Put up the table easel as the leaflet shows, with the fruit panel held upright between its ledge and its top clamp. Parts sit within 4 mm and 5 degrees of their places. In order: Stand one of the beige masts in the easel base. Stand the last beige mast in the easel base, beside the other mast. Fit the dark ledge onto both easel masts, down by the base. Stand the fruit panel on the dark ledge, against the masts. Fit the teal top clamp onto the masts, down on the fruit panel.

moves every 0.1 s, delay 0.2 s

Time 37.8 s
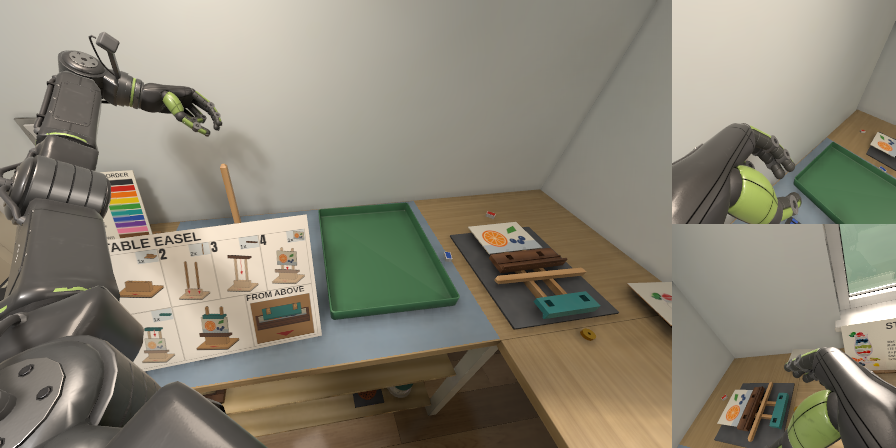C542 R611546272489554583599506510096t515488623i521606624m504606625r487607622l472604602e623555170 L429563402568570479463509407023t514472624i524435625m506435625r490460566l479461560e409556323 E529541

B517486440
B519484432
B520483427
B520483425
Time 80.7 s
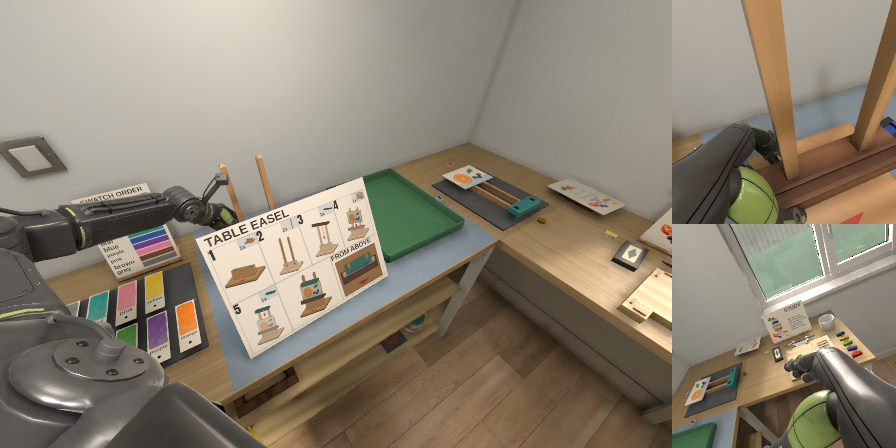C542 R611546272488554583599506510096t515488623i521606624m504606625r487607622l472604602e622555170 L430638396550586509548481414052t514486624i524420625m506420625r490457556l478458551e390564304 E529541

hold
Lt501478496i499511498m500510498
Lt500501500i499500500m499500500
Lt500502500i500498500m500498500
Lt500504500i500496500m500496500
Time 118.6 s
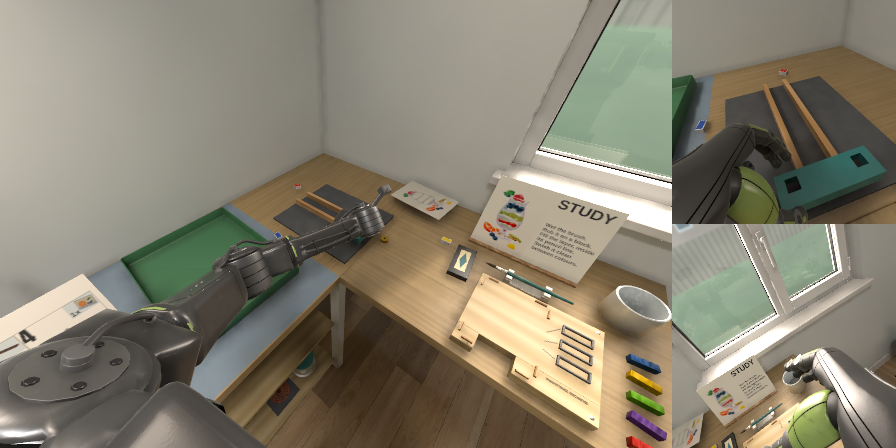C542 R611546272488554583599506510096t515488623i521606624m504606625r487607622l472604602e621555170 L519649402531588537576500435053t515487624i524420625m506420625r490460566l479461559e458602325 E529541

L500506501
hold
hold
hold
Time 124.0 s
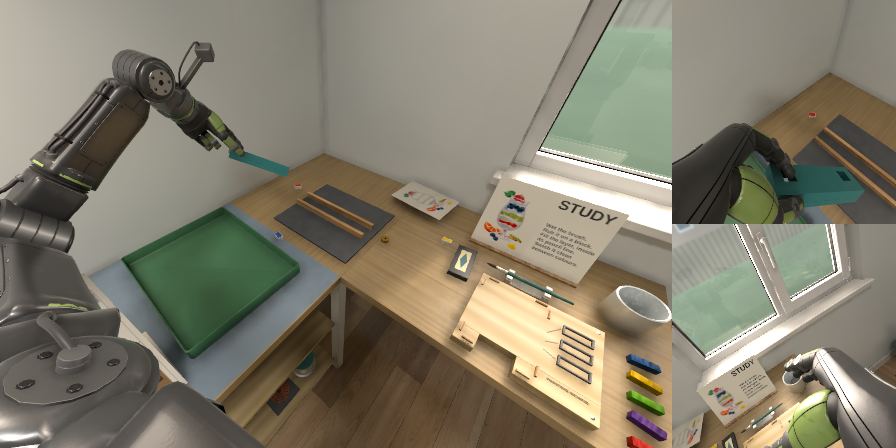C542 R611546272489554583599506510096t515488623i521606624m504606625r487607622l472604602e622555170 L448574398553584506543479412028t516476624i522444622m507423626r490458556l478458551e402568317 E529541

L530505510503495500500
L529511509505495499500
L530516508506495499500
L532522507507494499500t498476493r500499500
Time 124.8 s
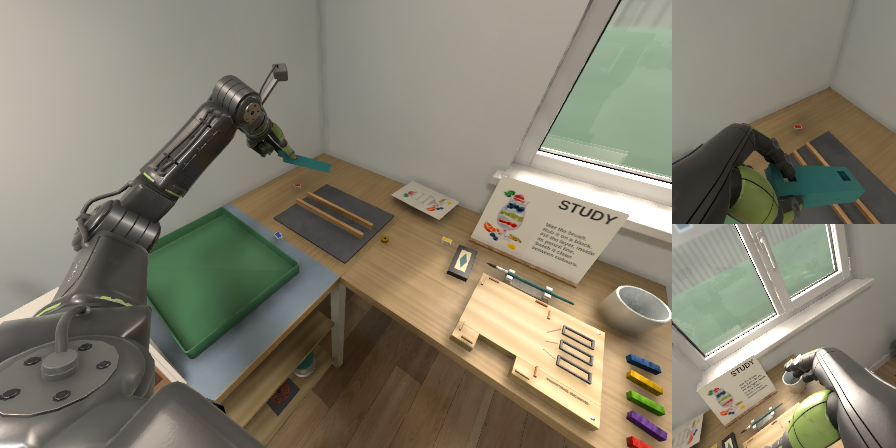C542 R611546272488554583599506510096t515488623i521606624m504606625r487607622l472604602e622555170 L475586407551582526557490419028t515476624i522444622m507423626r490457556l478458551e417580325 E529541

L534539498510495497500
L534540496511494496500e518527497
L534540495511494496500
L534540494511495496500
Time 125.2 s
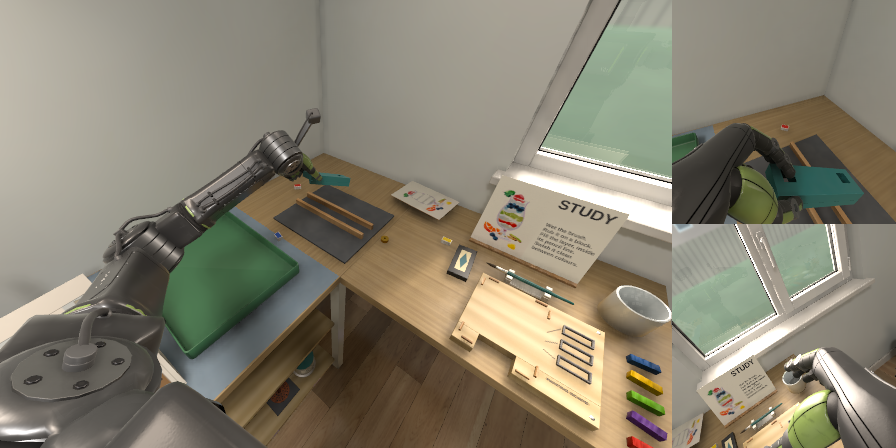C542 R611546272488554583599506510096t515488623i521606624m504606625r487607622l472604602e621555170 L492605407552574544564500424028t515476624i522444622m507423626r490457556l478458551e423591324 E529541

L534539493511495496500
L535539491512494496500
L534538490512493496500e534528490
L530535490511494496500
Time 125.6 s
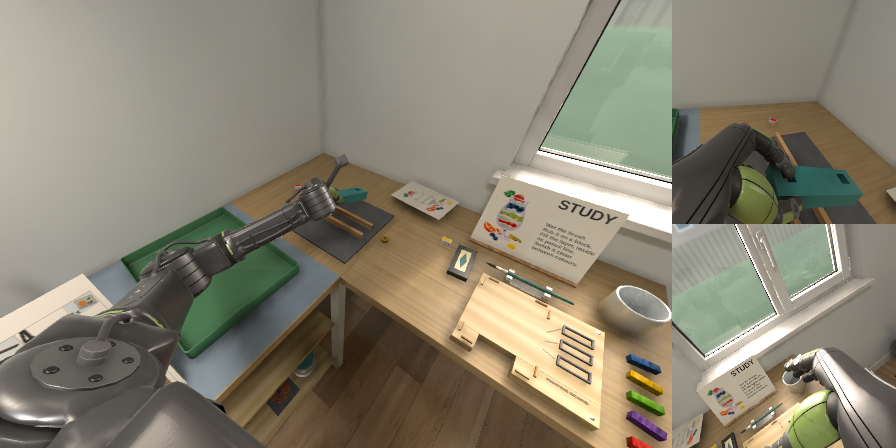C542 R611546272488554583599506510096t515488623i521606624m504606625r487607622l472604602e621555170 L505620405552564557570507429028t515476624i522444622m507423626r490457556l478458551e435605321 E529541

L524531492510495496500
L516527494508495497500
L508521496506496498500
L502513498504498499500t501476493
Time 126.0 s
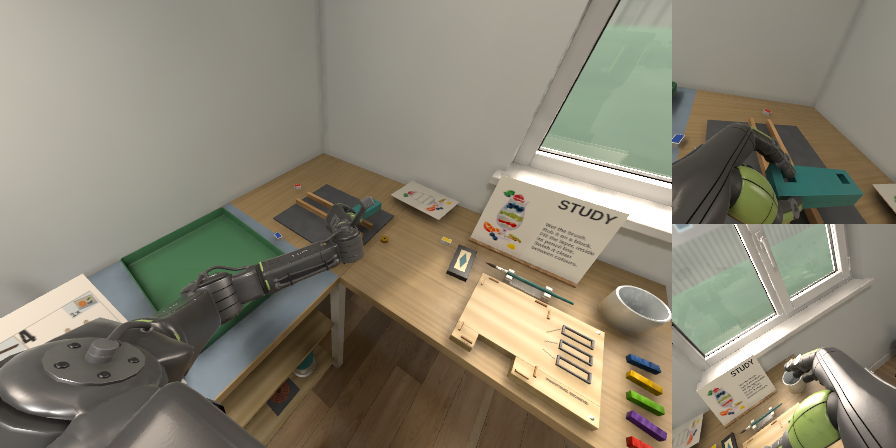C542 R611546272488554583599506510096t515488623i521606624m504606625r487607622l472604602e621555170 L518636402549551571576514437028t515476624i522444622m507423626r490457556l478458551e447614316 E529541

L499506499
hold
hold
hold
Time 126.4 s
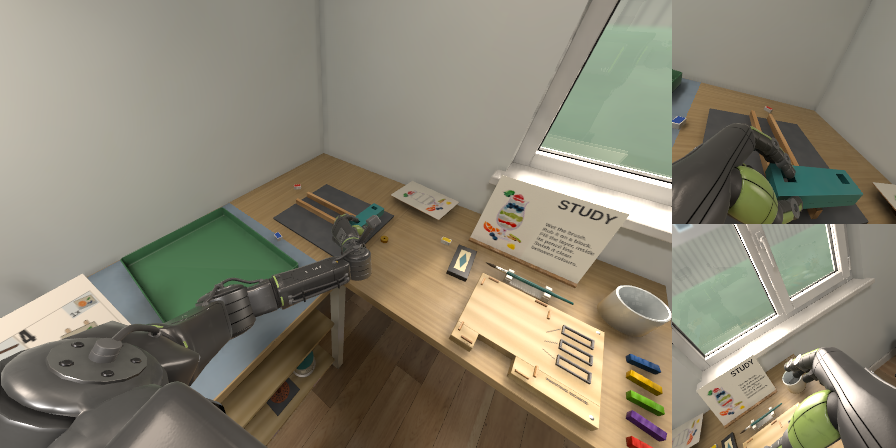C542 R611546272488554583599506510096t515488623i521606624m504606625r487607622l472604602e621555170 L519640401548548574578516439028t515476624i522444622m507424626r490457556l478458551e449616314 E529541

L499507500501499498500
L499516500502499496500
L499521500501499496500e506504497
L499519500501499496500
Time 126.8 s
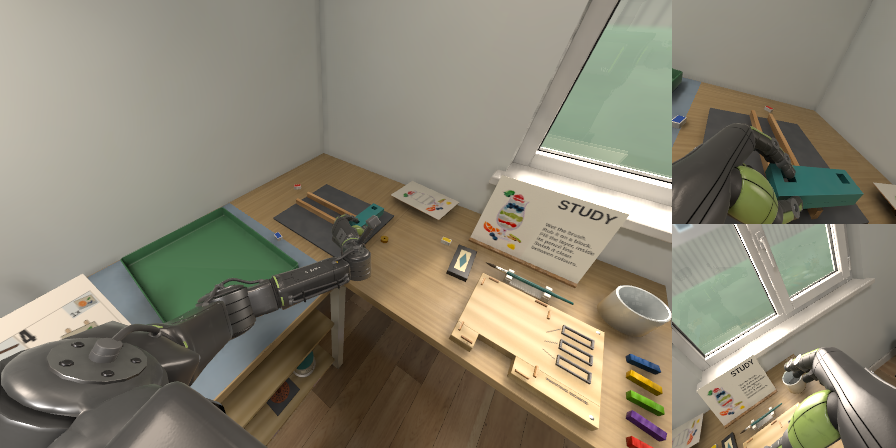C542 R611546272488554583599506510096t515488623i521606624m504606625r487607622l472604602e621555170 L519642402548546574578515440028t515476624i522444622m507424626r490457556l478458551e450617313 E529541

L499515500
L499510500
L499504500
L499501499
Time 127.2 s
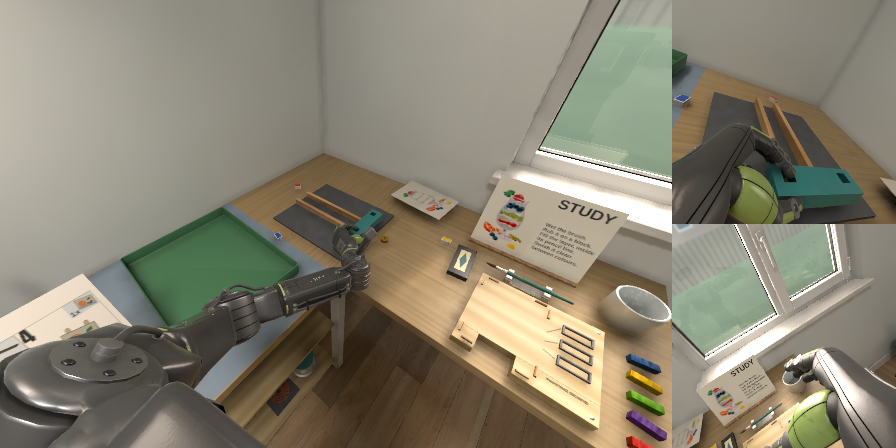C542 R611546272488554583599506510096t515488623i521606624m504606625r487607622l472604602e621555170 L519650402550543575579512441028t515476624i522444622m507424626r490457556l478458551e452618312 E529541

hold
hold
Lt501481495m499519494
Lt500494499m500507499
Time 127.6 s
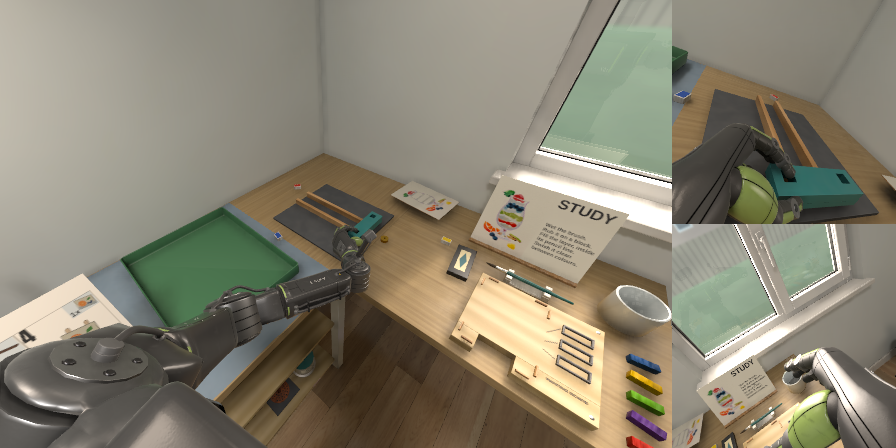C542 R611546272488554583599506510096t515488623i521606624m504606625r487607622l472604602e621555170 L519651402550543575579512440028t515476624i522444622m507424626r490457556l478458551e453618312 E529541

L499498500t500501500i500499500m500499500
Lt500503500i500497500m500497500
Lt500504500i500494501m500495500
Lt500511500i501483503m500491499r500502503l501502502
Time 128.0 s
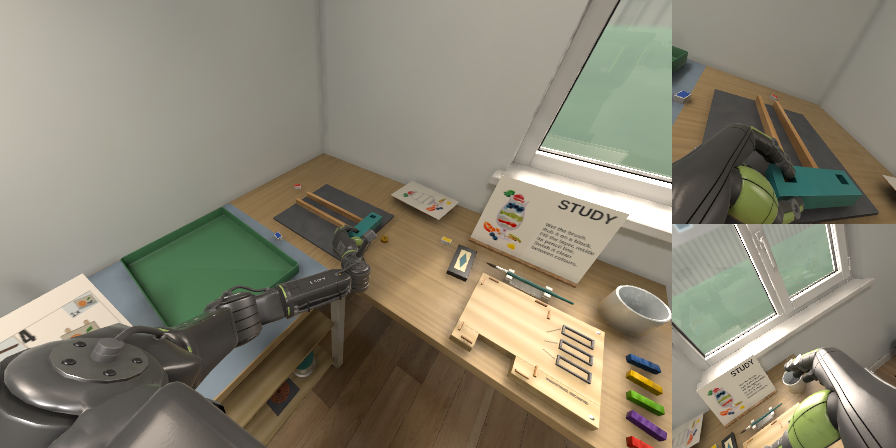C542 R611546272488554583599506510096t515488623i521606624m504606625r487607622l472604602e621555170 L519651402550543575579512440031t515478624i522443622m507422627r490457556l478458551e453618312 E529541

Lt500509500i501482503m500494499r500502506l501502505
Lt500506500i501485502m500500499r500501504l500501504
Lt500501500i501492501m500505500r500500503l500501503
Lr500500502l500500502
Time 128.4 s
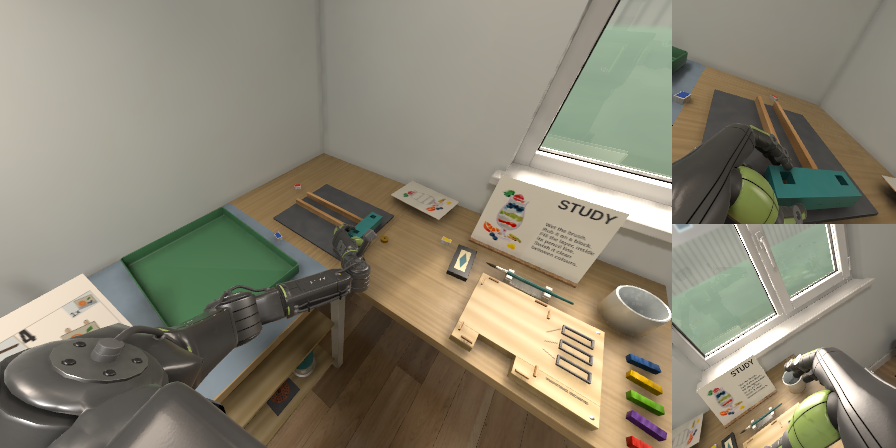C542 R611546272488554583599506510096t515488623i521606624m504606625r487607622l472604602e621555170 L519650402550543575579512440052t515487624i523426625m507414626r490459560l479460554e453618312 E529541

Lt500499500i500498500
L499498499r500500502l501500502
L499497499i500499500r500500502
L498496500r500500502l500500502
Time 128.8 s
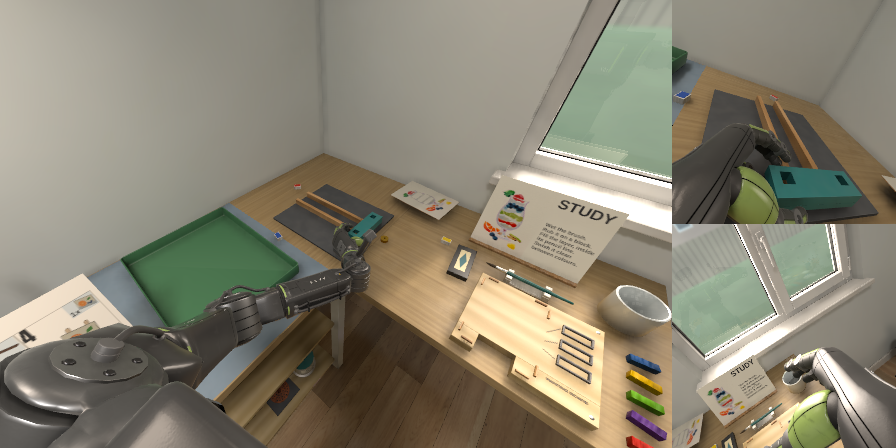C542 R611546272488554583599506510096t515488623i521606624m504606625r487607622l472604602e621555170 L519650402550543575579512440052t515487624i524421625m507420626r490459562l478461557e453618312 E529541

L498495500r500500502l500500502
L499490499
L499485499499500501500r500501501
L499487500496500502500r500501501
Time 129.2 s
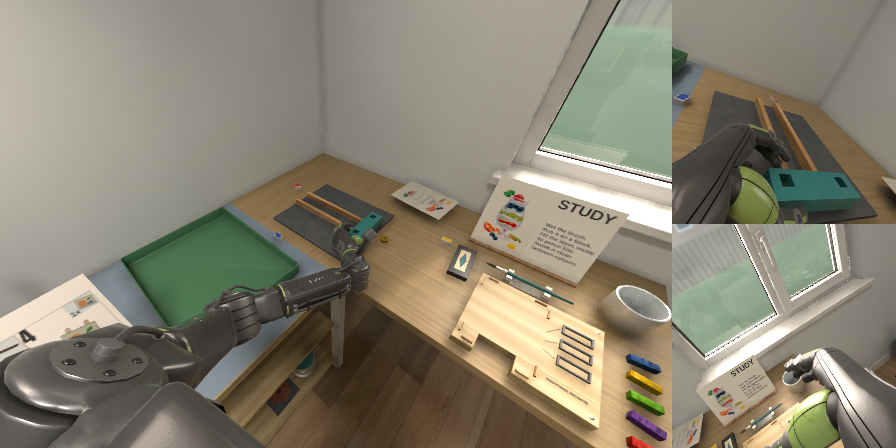C542 R611546272488554583599506510096t515488623i521606624m504606625r487607622l472604602e621555170 L519649402550543575579512441053t515487624i524420625m507420626r490459565l478461559e452618312 E529541

L498491500494500503500
L498493500492500504500
L498493500490501505500
L498494500488501506500e500490510
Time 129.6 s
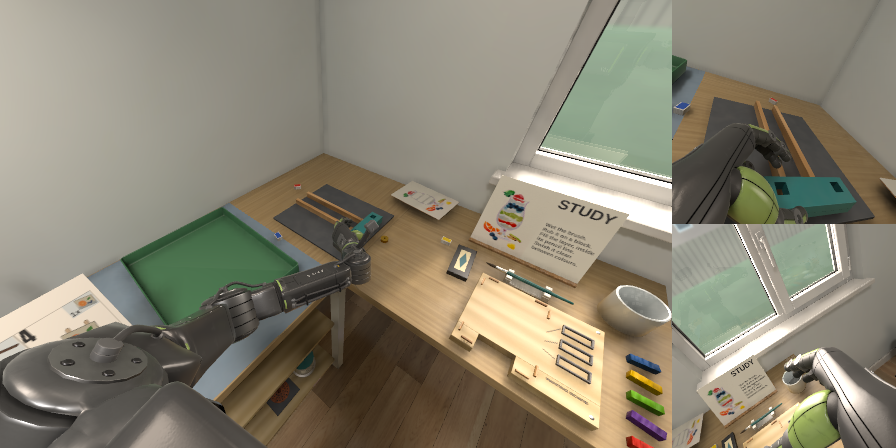C542 R611546272488554583599506510096t515488623i521606624m504606625r487607622l472604602e621555170 L519645402548550572579511440053t515487624i524420625m507420626r490460566l478461560e451616314 E529541

L498494500487501507500
L498494500487500507500
L498494500487500506500
L499494499487501506500
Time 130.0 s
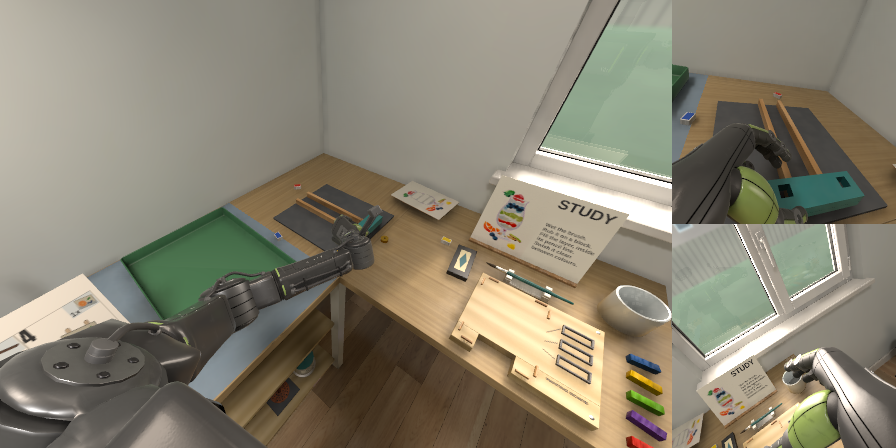C542 R611546272488554583599506510096t515488623i521606624m504606625r487607622l472604602e621555170 L518643401543566561577508437052t515487624i524420625m507420626r490460566l478461560e452612318 E529541

L499493500487501506500
L498494500488501506500
L498495500489501506500
L498496500492500505500
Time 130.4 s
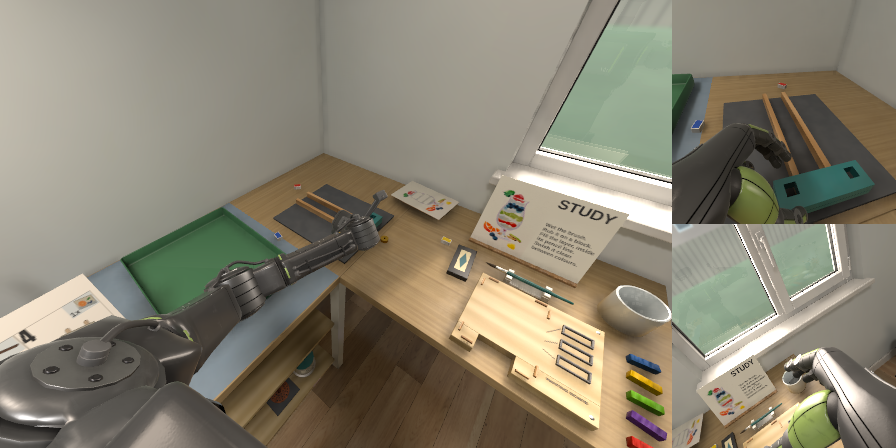C542 R611546272488554583599506510096t515488623i521606624m504606625r487607622l472604602e621555170 L518641401537580547577503436052t515487624i524420625m507420626r490460566l478461560e455608321 E529541

L498497500494500503500
L499497499
hold
hold
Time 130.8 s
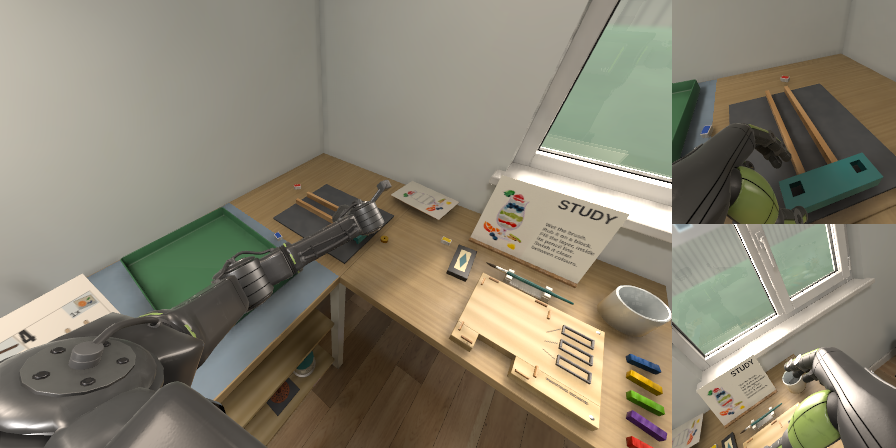C542 R611546272488554583599506510096t515488623i521606624m504606625r487607622l472604602e621555170 L517641401532587537576500435052t515487624i524420625m507420626r490460566l478461560e457606323 E529541

hold
L500507503
L501514505500499500500
L502519505
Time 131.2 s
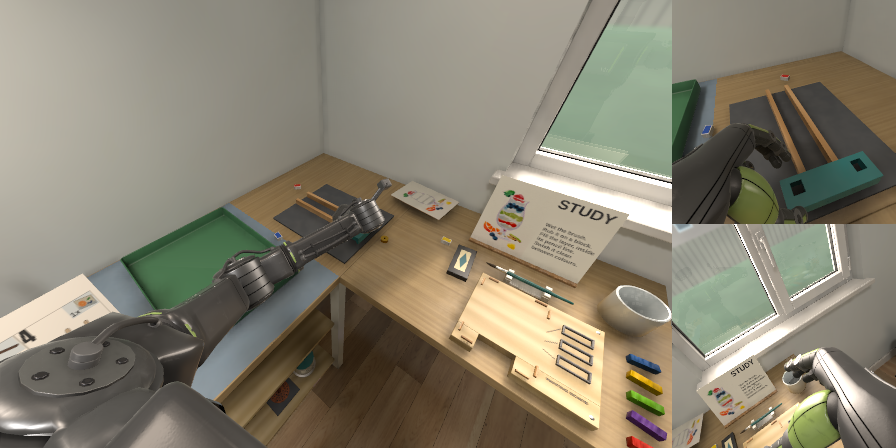C542 R611546272488554583599506510096t515488623i521606624m504606625r487607622l472604602e621555170 L517641401532587537576500435052t515487624i524420625m507420626r490460566l478461560e458606323 E529541

L502520505e508500500
L502518504
L501513503
L500507501
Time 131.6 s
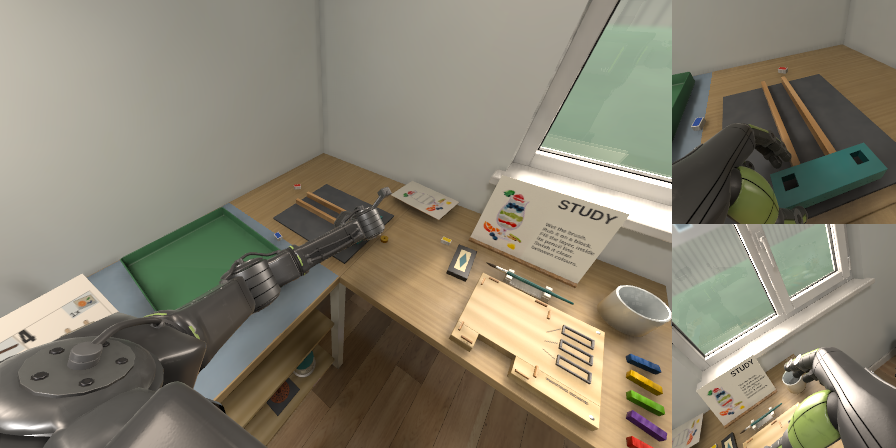C542 R611546272488554583599506510096t515488623i521606624m504606625r487607622l472604602e621555170 L519650403531587538576500436052t515487624i524420625m507420626r490460566l478461560e461607322 E529541

hold
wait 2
Lt500495500i500505500m500506500
hold
Lt500495500i500505500m500506500
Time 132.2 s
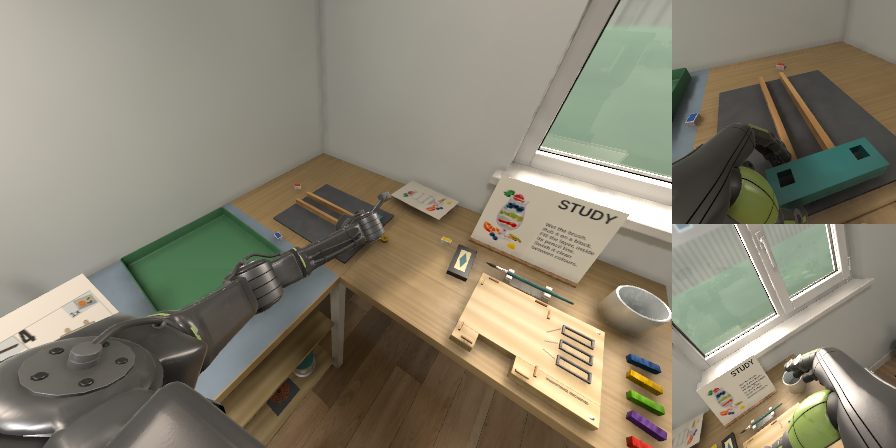C542 R611546272488554583599506510096t515488623i521606624m504606625r487607622l472604602e621555170 L519652403531587538576500436051t515486624i524421625m507421626r490460566l478461560e462607322 E529541

Lt500496500i500505500m500506500
Lt499500500i500505500m500503500
Lt500501500i500506500m500501499
Lt500489498i499504499m499505498r500500499l501500499
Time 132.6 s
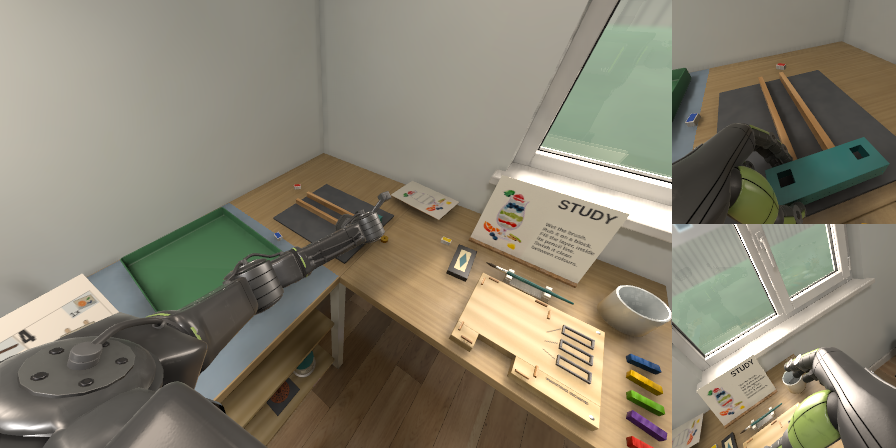C542 R611546272488554583599506510096t515488623i521606624m504606625r487607622l472604602e621555170 L519652403531587538576500436042t515483625i524427626m507427626r490460566l478461560e462607322 E529541

Lt502477495i499508498m499510496r500500497l501500497
Lt503468492i499511497m499514496
Lt503471492i499513497m500514495r500500497
L499495499t503471492i499514496m500515495r500500497l501500497
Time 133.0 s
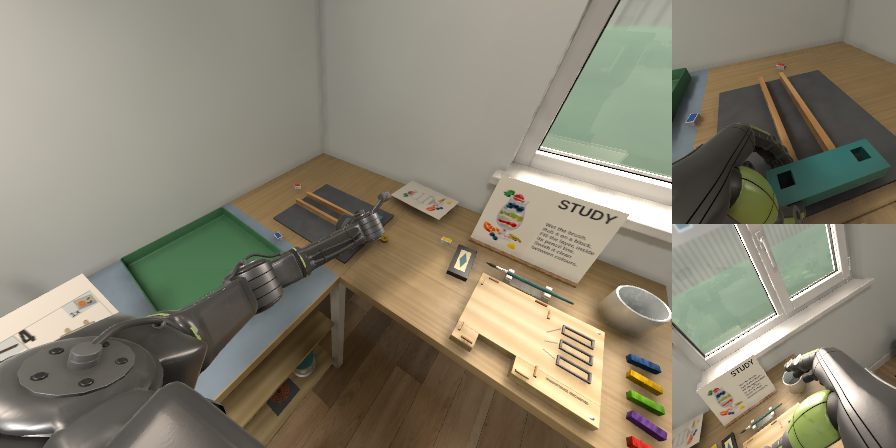C542 R611546272488554583599506510096t515488623i521606624m504606625r487607622l472604602e621555170 L519652403531587538576500436039t515482624i523428625m506428625r490460564l479461558e462607322 E529541

L500488499
L500482499r500500497
L499480499i498514497r500500497l500500498
L498485499
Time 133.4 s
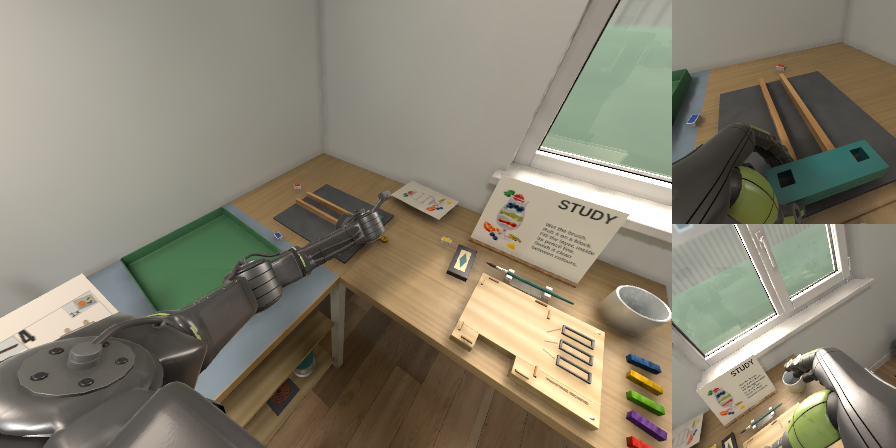C542 R611546272488554583599506510096t515488623i521606624m504606625r487607622l472604602e621555170 L519649403531587538576500435039t515481624i524428625m507428625r490460561l479461555e462606322 E529541

L499492500500501500500
Lr500499498l500499498
hold
hold
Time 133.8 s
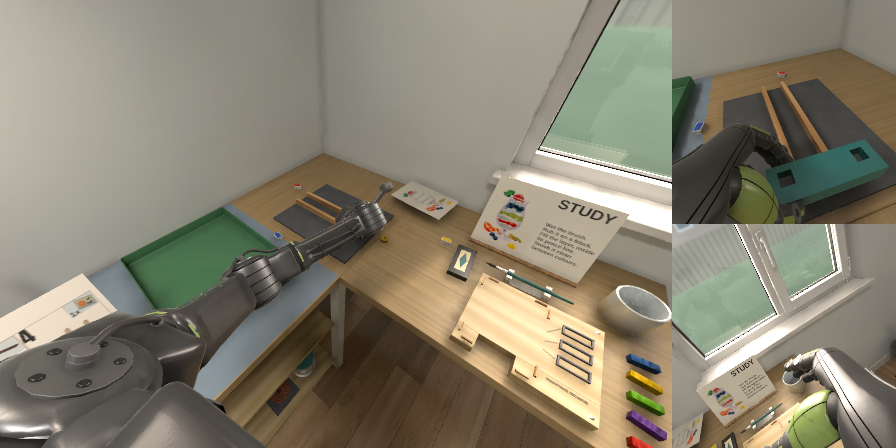C542 R611546272488554583599506510096t515488623i521606624m504606625r487607622l472604602e621555170 L519644403532587537576500435039t515481624i524428625m507428625r490460558l479460552e461605323 E529541

L499490499
L498481499r499499499l500499499
L496478499502502499500
L493481499503505498500
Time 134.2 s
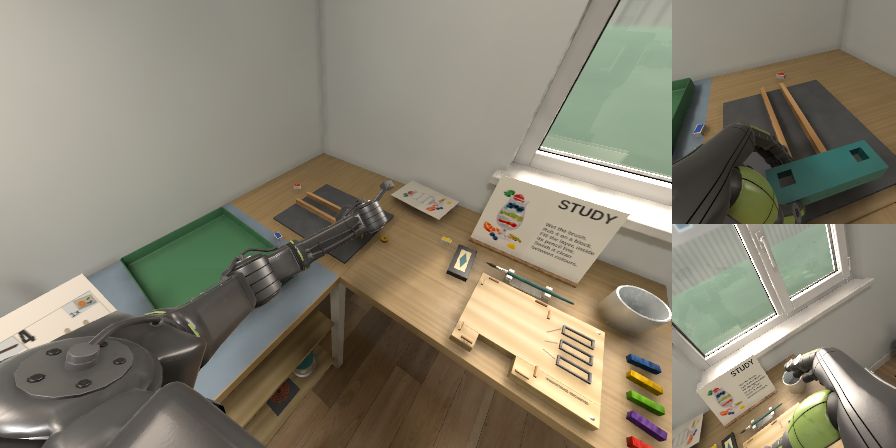C542 R611546272488554583599506510096t515488623i521606624m504606625r487607622l472604602e621555170 L519641403532587537576500435039t515481624i524428625m507428625r490459557l479459551e461604324 E529541

L485483502503506497500r500498499l500499500
L477483504503507497500e468496502
L467481506502509498500e459492502
L460477507500510499500
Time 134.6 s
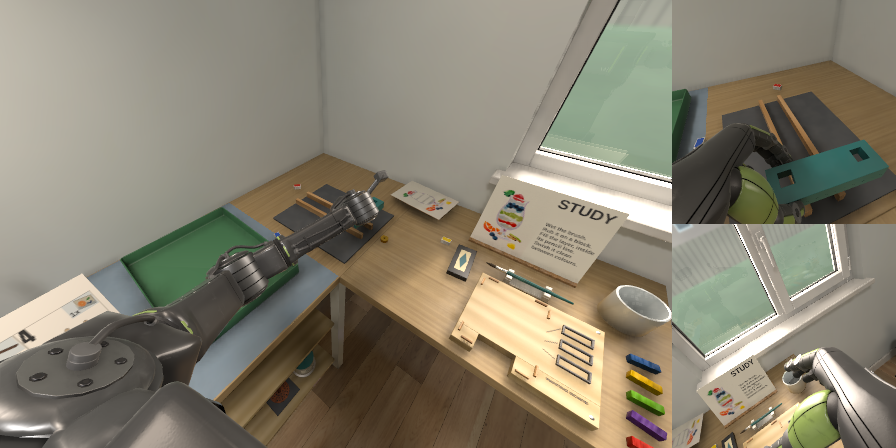C542 R611546272488554583599506510096t515488623i521606624m504606625r487607622l472604602e621555170 L514633404538584538570501429039t515481624i524428625m507428625r490458556l478458551e451604324 E529541

L456472508499510499500
L455469508498510500500
L456465507496509501500
L458463505495508501500
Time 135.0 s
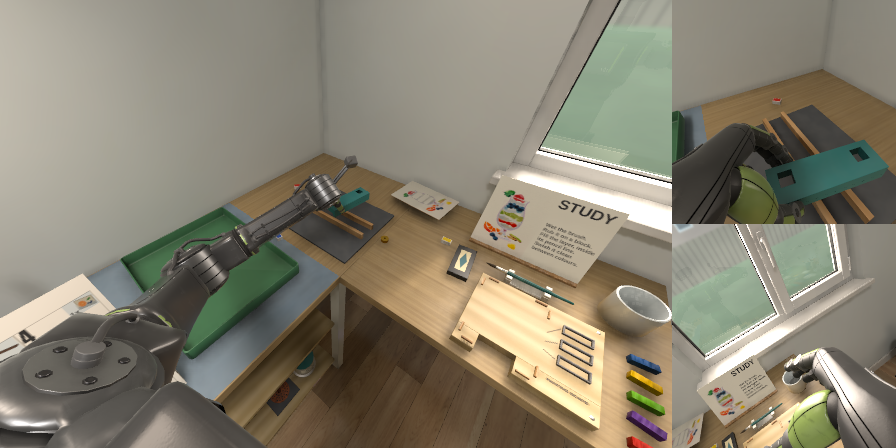C542 R611546272488554583599506510096t515488623i521606624m504606625r487607622l472604602e621555170 L495621408544585530558499419039t515481624i524428625m507428625r490457556l478458551e433598324 E529541

L460460503495508501500e472473501
L462459502495507501500e476473501
L463457500495507501500e481474501
L465458498494507501500e486477501
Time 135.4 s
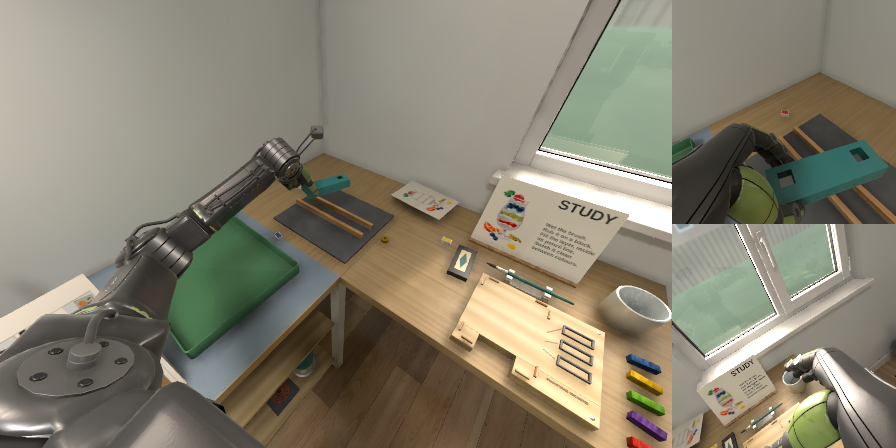C542 R611546272488554583599506510096t515488623i521606624m504606625r487607622l472604602e621555170 L480606410545587520550494413039t515481624i524428625m507428625r490457556l478458551e420587325 E529541

L466456496494506501500e489476502
L467457494494505501500e491476502
L468460491495505500500
L470466489495505499500
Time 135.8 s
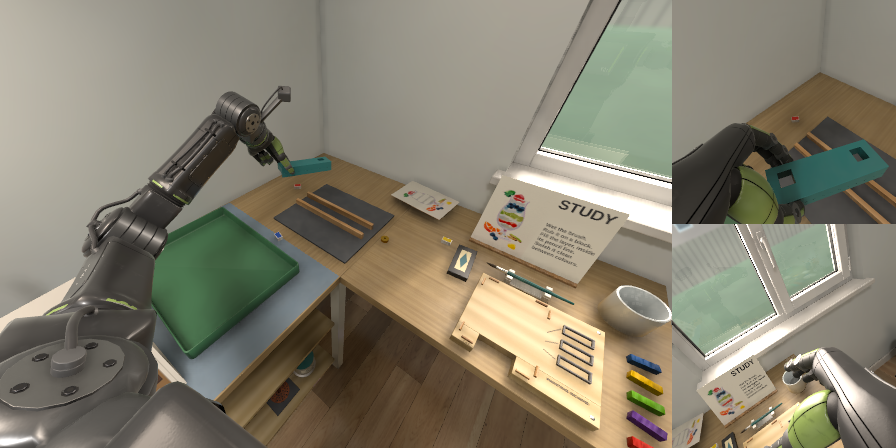C542 R611546272488554583599506510096t515488623i521606624m504606625r487607622l472604602e622555170 L465588408545589508542487410039t515481624i524428625m507428625r490457556l478458551e415577325 E529541

L472473487496503499500
L474479485497502499500
L474486483498501498500
L473492482500501496500
